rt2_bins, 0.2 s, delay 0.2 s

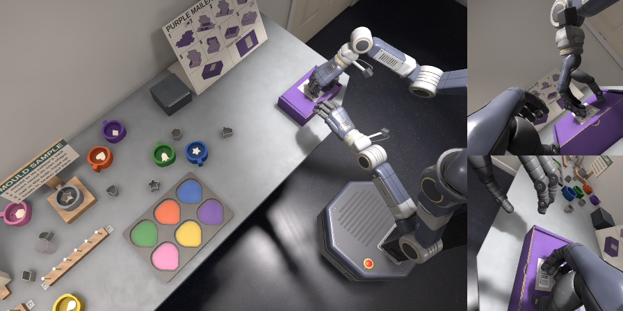R 547 1 84, -3 -10 -99, 35 93 -10, 41, tips 15 21 124, 20 77 126, 4 76 126, -12 72 122, -28 74 110. L 471 105 133, 69 -16 -71, -69 16 -71, 50, tips 15 -14 124, 21 -79 126, 4 -79 125, -13 -80 121, -27 -82 110. Base. Camera 267 780 1183, 28 -29 -92, -71 -70 1

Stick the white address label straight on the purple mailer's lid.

0 123 100 143 128 128 128 120 128 128 128 128 126 128 128 127 128 128 128 128 128 128 128 128 128 128 128 128 128 122 128 128 128 128 128 128 128 128 128 128 128 128 128 128 128 128 128 128
